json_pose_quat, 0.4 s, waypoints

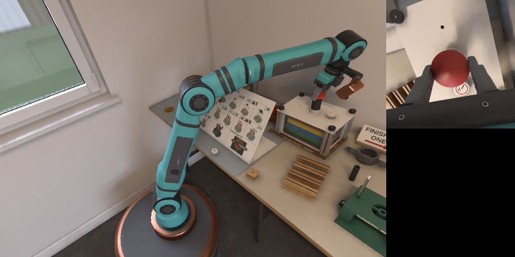R 781 -246 239, 0 26 -97, 100 0 0, 52. Base. Camera -32 -697 754, 33 73 -60, 85 -51 -15
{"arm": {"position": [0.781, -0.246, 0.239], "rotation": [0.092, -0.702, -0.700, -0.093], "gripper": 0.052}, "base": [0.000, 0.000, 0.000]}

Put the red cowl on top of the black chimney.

{"arm": {"position": [0.781, -0.246, 0.238], "gripper": 0.066}}
